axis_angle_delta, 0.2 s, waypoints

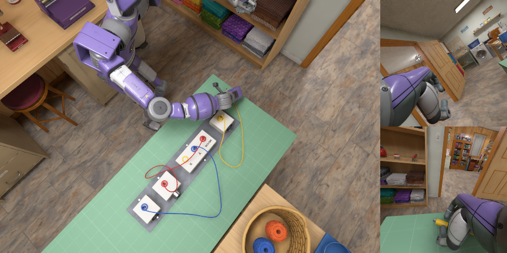R 583 1 3, -29 31 -91, 73 69 0, 10, tips 18 29 106, 17 65 108, 6 43 74, -10 40 66. L 536 328 227, 53 0 -85, -85 0 -53, 10, tips 17 -29 106, 18 -65 108, 7 -44 74, -10 -40 66. Base. Camera 593 -582 1066, -12 29 -95, 93 36 -1

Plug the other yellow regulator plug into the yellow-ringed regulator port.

right position: 0.0 0.0 -0.6; gripper: 1.0; thumb: 0.0 0.0 0.0; index: 0.0 -0.1 0.0; middle: 0.0 0.0 -0.1; ring: 0.0 0.0 0.0
left position: 0.0 0.0 0.0; gripper: 1.0; thumb: 0.0 0.1 0.0; index: 0.0 0.0 0.0; middle: 0.0 0.0 -0.1; ring: 0.0 0.0 0.0
base: 0.0 0.0 0.0
